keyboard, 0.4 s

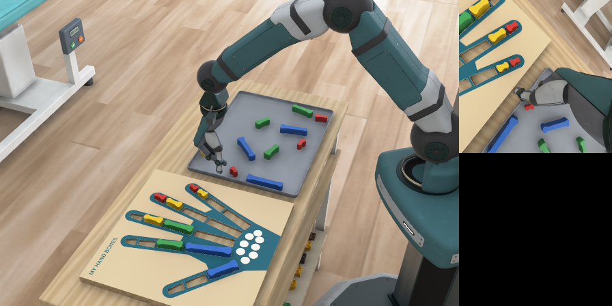R -16 946 1114, 55 80 -24, -74 60 32, 0, tips 55 42 118, 20 45 120, 5 41 64. Base. Camera 1001, 0 64 77, 100 0 0

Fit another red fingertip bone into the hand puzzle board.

> d78 w56 q27
